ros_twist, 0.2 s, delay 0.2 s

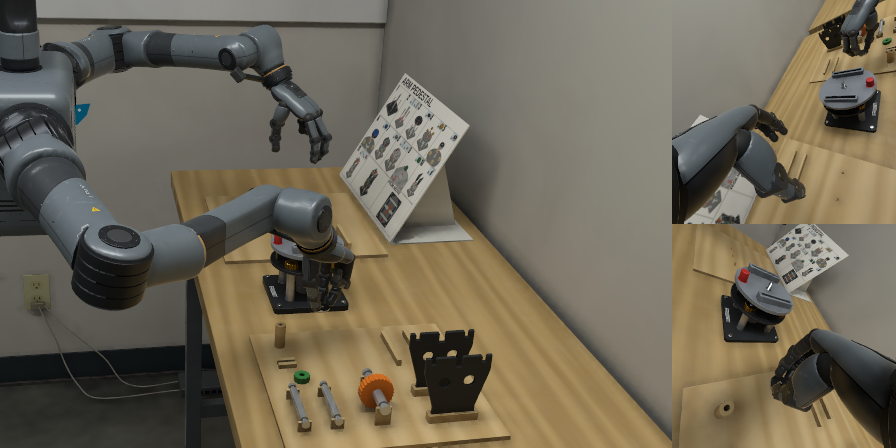R 529 -200 948, -1 0 -100, 67 74 0, 11, tips 17 31 123, 24 57 124, 6 60 124, -13 42 57. L 557 206 1074, -1 0 -100, -78 63 1, 75, tips 17 -1 123, 28 -92 125, 6 -92 124, -13 -40 67. Base. Camera 171 -1664 1723, 23 89 -39, 97 -22 6

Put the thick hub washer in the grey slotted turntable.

right_twist: {linear: {x: 0.020, y: 0.185, z: 0.124}, angular: {x: 0.00, y: 0.01, z: -0.31}}
right_gripper: {position: 0.000}
right_thumb: {thumb_x: 0.000, thumb_y: 0.000, thumb_z: 0.000}
right_index: {index_x: 0.000, index_y: 0.000, index_z: 0.000}
right_middle: {middle_x: 0.000, middle_y: 0.000, middle_z: 0.000}
right_ring: {ring_x: 0.000, ring_y: 0.000, ring_z: 0.000}
left_twist: {linear: {x: 0.000, y: 0.000, z: 0.000}, angular: {x: 0.00, y: 0.00, z: 0.00}}
left_gripper: {position: 0.076}
left_thumb: {thumb_x: 0.000, thumb_y: 0.000, thumb_z: 0.000}
left_index: {index_x: 0.000, index_y: 0.000, index_z: 0.000}
left_middle: {middle_x: 0.000, middle_y: 0.000, middle_z: 0.000}
left_ring: {ring_x: 0.000, ring_y: 0.000, ring_z: 0.000}
cmd_vel: {linear: {x: 0.000, y: 0.000}, angular: {z: 0.00}}
